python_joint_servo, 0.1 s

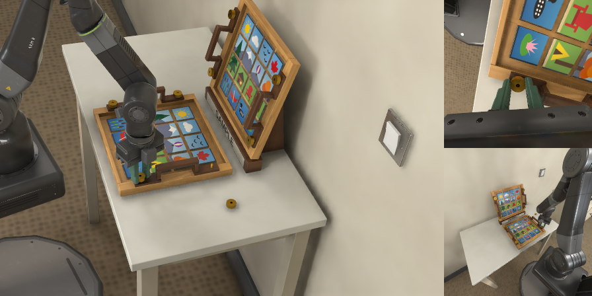R joints 31 33 114 0 33 -132, 326 -235 873, 0 0 -100, 98 19 0, 23. Torso joints 455. Base. Camera -175 -1270 2019, 43 60 -67, 85 -52 8
arm.servo_j([0.539, 0.576, 1.983, 0.000, 0.582, -2.299])
arm.gripper.move(0.023)
torso.move(0.455)
base.move(0.000, 0.000, 0.000)

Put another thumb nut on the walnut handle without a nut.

arm.servo_j([0.541, 0.576, 1.984, 0.001, 0.582, -1.796])
arm.gripper.move(0.014)
